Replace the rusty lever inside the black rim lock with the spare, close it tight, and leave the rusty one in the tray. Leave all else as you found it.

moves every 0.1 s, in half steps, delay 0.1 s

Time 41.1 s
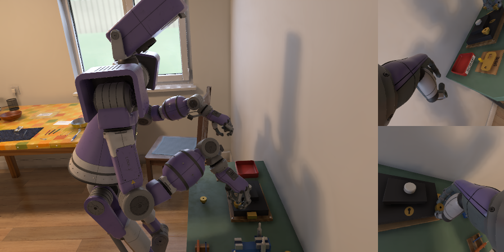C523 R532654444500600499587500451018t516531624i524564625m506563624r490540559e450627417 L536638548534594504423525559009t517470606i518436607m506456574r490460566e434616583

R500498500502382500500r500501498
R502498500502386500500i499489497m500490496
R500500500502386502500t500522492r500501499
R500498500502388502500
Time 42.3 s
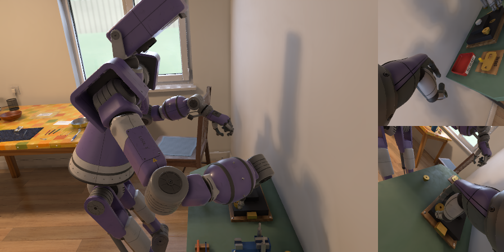C523 R533654444500600500463500593018t515531624i524564625m506564625r490543556e482597389 L537638548534594504423525559009t517470606i518436607m506456574r490460566e434616583

R500498502500386500500t500506498i499497499m500497499e574484566
R501500504498388500500t500500499i500501500m500501500e570466555
R500498502498422500500t500499500i501501500e549462532
R500498500498470500500t500499500i500502500m500502500
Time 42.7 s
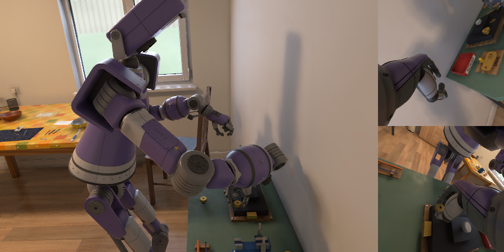C523 R533654444500600501406499534020t515530624i524565625m507564625r490543556e498593402 L537638548534594504423525559009t517470606i518436607m506456574r490460566e434616583

R498500498500530498500t499499500i500502500m500503500e489494479
R498502498500582500500t500497500i500503500m500504500
R498498498500610500500t500497500m500502500
R500498500500616500500t500498500
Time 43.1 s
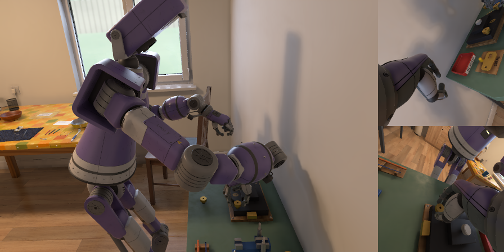C523 R533654444500600500411500546025t515528624i524567625m507568625r490543556e497591399 L537638549534594504423525559009t517470606i518436607m506456574r490460566e434616583

R500498500500618500500t500498500r500498504
R500500498500618500500m500501500r500497506
R498500498502616498500r500498508
R498500498502614498500t500499500i499501500
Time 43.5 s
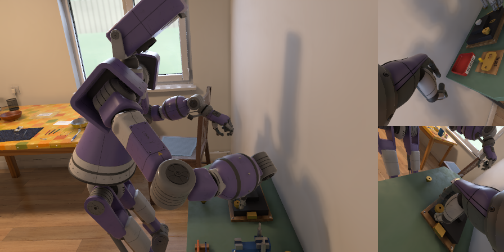C523 R533654444499600499474501597029t515525624i524569625m507569625r490541559e482592385 L537638549534594504423525559009t517470606i518436607m506456574r490460566e434616583

R498498500502608498500r500500504
R499498504502606500500e431516479
R499498506502602500500e424558508
R499500504500604498500r500500501e427578530
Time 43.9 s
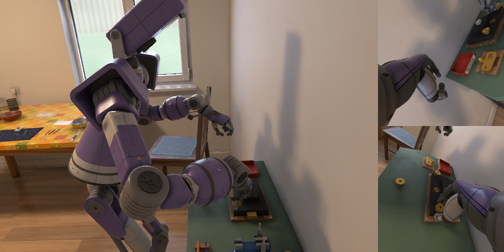C523 R532654444499600499551501586031t515524624i523570625m507570625r490540565e467591377 L537638549534594504423525559009t517470606i518436607m506456574r490460566e434616583

R500498500500612498500
R502496500499616496500
R504498499499616496500
R502498500498620498500
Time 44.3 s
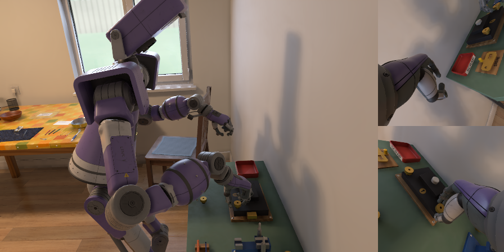C523 R532654444499600500596501527031t515524624i523570625m507570625r490540566e455608386 L537638549534594504423525559009t517470606i518436607m506456574r490460566e434616583

R500498500498618500500
R500500502498618500500
R500502502498612500500t500503500i500496500m500496500
R500502502498602500500t500504500
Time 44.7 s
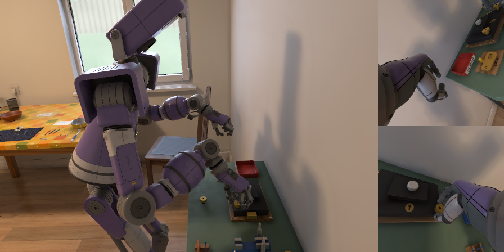C523 R533654444499600501583501445031t515524624i523570625m507570625r490540566e455625411 L537638549534594504423525559009t517470606i518436607m506456574r490460566e434616583

R502500502498592500500i500496500m500496500e527518625
R500500502498564500500t500503500i500496500m500496500e513512605
Rt501500500i501500500m499500500
Rt501509498i500497499m500495498r500500499
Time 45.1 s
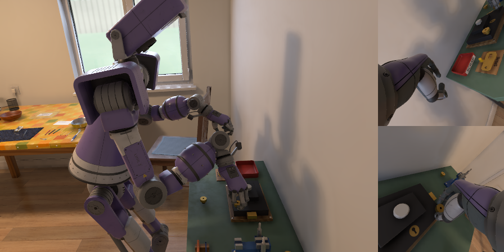C523 R533654445500600501534501406023t515528624i523565625m507566625r490540566e460629436 L537638549534594504423525559009t517470606i518436607m506456574r490460566e434616583

R498500498498500500500t502521493i499491496m499490495r500500497
Rt503530488i498485495m499485494
Rt503527489i498487496m499487495r500500497
R500500498500468500500t503527489m500487495r500500497
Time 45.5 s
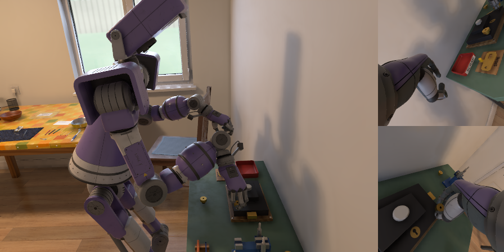C523 R533654445500600500532500405018t516531623i524564624m506564624r490540564e460630438 L537638549534594504423525559009t517470606i518436607m506456574r490460566e434616583

R500500498500422500500t502522491i498489496m500490495
R500500498500392500500t501518494i498491498m501492497r500500497
R500500498500384500500t501520493i498491497r500501497
R500500498500384500500t501522491i498490496m500491496e467458363
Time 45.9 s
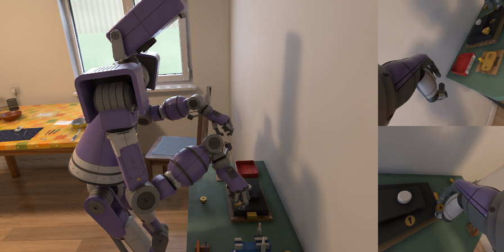C523 R532654445500600500571500429018t516531623i524564625m506563624r490540560e453629425 L536638549534594504423525559009t517470606i518436607m506456574r490460566e434616583

R500500498502384500500r500501498
R500500498502382500500t501522492i499490497r500501498
R500500498502384500500t501523491i499489497m500490496
R500500500502384500500t501525490i498488496m500489495r500501499
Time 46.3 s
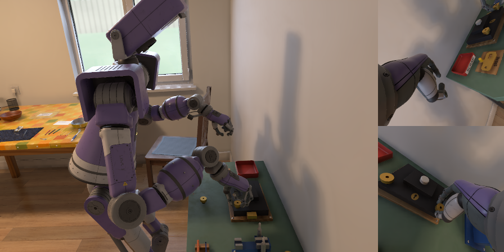C523 R532654444500600499600501505017t516531623i524564624m506564624r490541557e449618397 L537638549534594504423525559009t517470606i518436607m506456574r490460566e434616583

R500500500502388502500t501524490r500501499
R502500500502390502500t501524491m500489496e567416444
R502500498502392500500i498489497e576430469
R502500498502396500500
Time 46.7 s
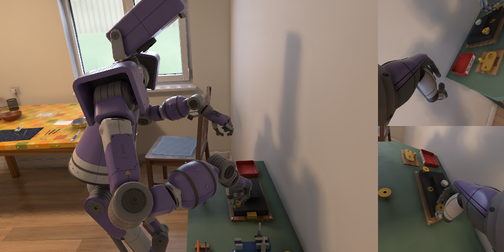C523 R532654444499600499564501577017t515531623i523563624m506564624r490543556e460600380 L537638548534594504423525559009t517470606i518436607m506456574r490460566e434616583

R504500497502390502500
R504500499502384502500t502522491
R502498502502382502500t502521492i499489496m500489495
R500498502500384500500
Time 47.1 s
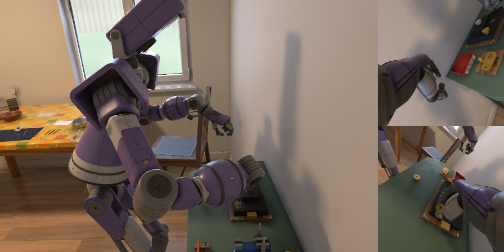C523 R533654444500600500491500600017t515532623i523564625m506564625r490543556e475596384 L536638549534594504423525559009t517470606i518436607m506456574r490460566e434616583

R500498502500386500500t502520493i499490497m500490496
R502496502498384500500e580484568
R503496504498382500500e577470562
R501496504498404500500t502520493e561462544
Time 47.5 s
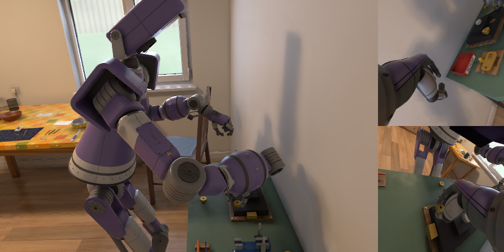C523 R533654444500600501420500560017t514532623i524563625m506564625r490543556e492595398 L537638548534594504423525559009t517470606i518436607m506456574r490460566e434616583

R500496502498450502500
R500496500498484502500
Rt502516494i498492497m500492496
Rt502512496i498495498m500494497
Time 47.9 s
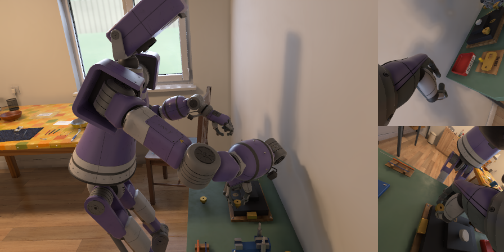C523 R533653444499600500402499520018t514532623i524563625m506564625r490543556e500591403 L537638549534594504423525559009t517470606i518436607m506456574r490460566e434616583

R498492500500502498500
R496476503500506498500t502514496i499493498m500493498e502480484
R492472503500522500500t502517495i499491498m500492497e496476472
R485480506500548500500t502518494m500491497e478488461
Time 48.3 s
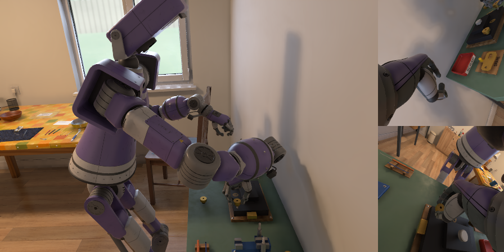C523 R533651444500600500402500522018t515531623i523564624m506565624r490543556e500589402 L537638549534594504423525559009t517470606i518436607m506456574r490460566e434616583

R473492510500568502500t502521493i498488497m500488496e456504447
R469498512502582500500t502523492i498487496m500487496e439514440
R467502513502588500500t502525491i498486496m499486495
R467502513500590500500t503524491i498488496m499487495
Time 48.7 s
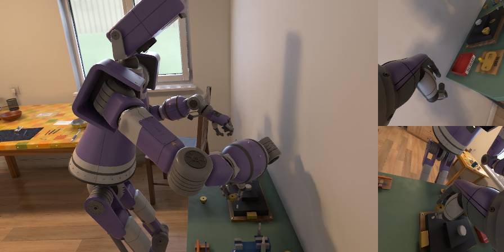C523 R528648446500600500421500562017t515531623i524563625m506564625r490543556e492589392 L537638549534594504423525559009t517470606i518436607m506456574r490460566e434616583

R467500513500588500500t503521492i498490496m499489495
R467502513502588500500t503517494i498491497m500491496
R469502510502588500500t502515495i498492497
R467504511500590500500i498492498m500492497
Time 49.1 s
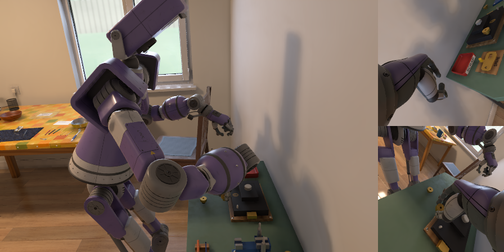C523 R521649449500600499475501597017t515531623i524563625m505564625r490543556e477588379 L537638549534594504423525559009t517470606i518436607m506456574r490460566e434616583

R467506513500588500500
R470512514502582498500
R473522512502570498500
R479540509502552500500
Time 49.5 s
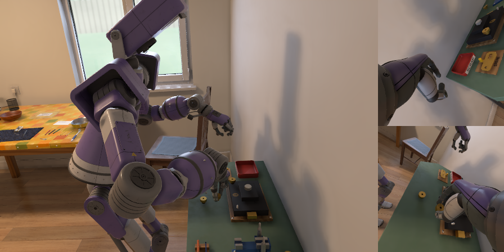C523 R515650451500600499536501593018t515531623i524564625m505564625r490543556e464585372 L537638549534594504423525559009t517470606i518436607m506456574r490460566e434616583

R489552506502530500500
R496552503500514500500t501513496i499493497m500493497
R500542500t501509498i499495498m501495498
R500528500
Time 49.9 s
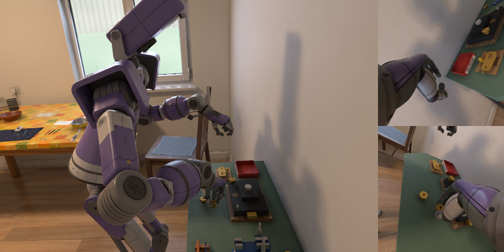C523 R512661453500600500559500580018t515531624i524563625m506564625r490543556e458591374 L537638549534594504423525559009t517470606i518436607m506456574r490460566e434616583

R500516500t501506499i499497500m500497499
R500508500t500502499i500499500m499499500
Rt500500499i500501500m499501500
Rt500499500i500502500m500502500
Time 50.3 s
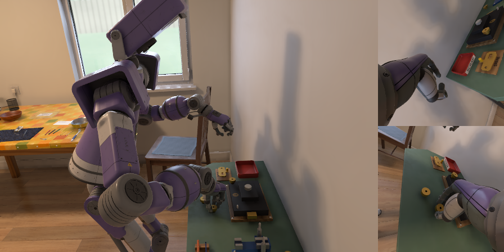C523 R512664453500600500559500581020t515530624i524564625m506564625r490543556e458592375 L537638549534594504423525559009t517470606i518436607m506456574r490460566e434616583

Rt500499500i500502500m500502500
Rt500498500i500503500m500503500
Rt500495500i500505500m500505500r500499503
Rr500498506
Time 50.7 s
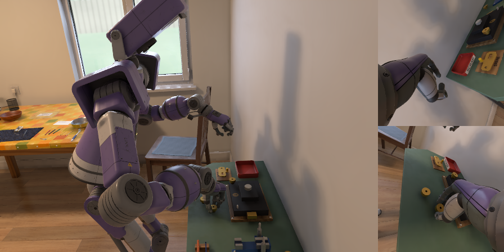C523 R512664453500600500559500581024t515528624i524566625m505567625r490543556e458592375 L537638549534594504423525559009t517470606i518436607m506456574r490460566e434616583

Ri500503500m501503500r500498507
R500496500t500498501r500499506
R500478500r500500504
R502454502500504500500t500501500m500499500r500500503
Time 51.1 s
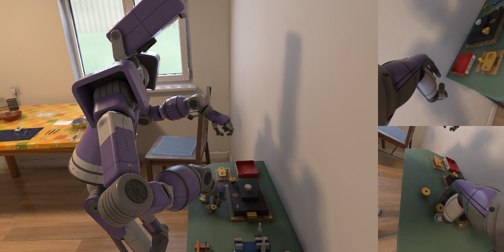C523 R512664453500600500559500581033t515523624i524571625m506571625r490540563e458592375 L537638549534594504423525559009t517470606i518436607m506456574r490460566e434616583

R510434511500518500500i500499500
R517430524500536500500
R528452541500560500500
R537478551500580500500e518596574
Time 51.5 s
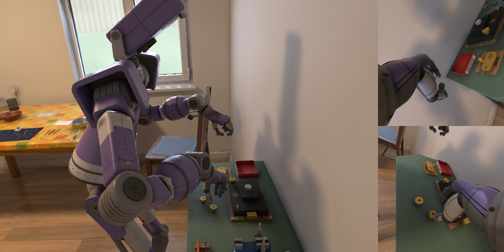C523 R514652455500600500569500572031t515524624i524570625m506570625r490540566e459592374 L537638548534594504423525559009t517470606i518436607m506456574r490460566e434616583

R542490557500590500500e525612608
R544492558500594498500e531612633
R542494559500592500500
R540494557498590500500
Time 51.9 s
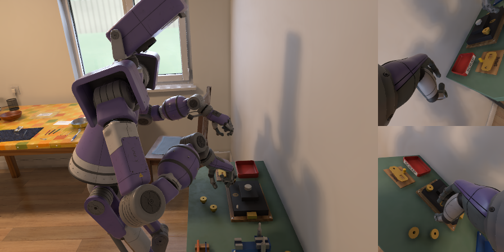C523 R522648466500600501598500518031t515524624i524570625m506570625r490540566e463613395 L537638549534594504423525559009t517470606i518436607m506456574r490460566e434616583

R540494557498590500500
R538496557498588500500e544526657
R531504548498574500500e525514638
R523514535498560498500e491512624
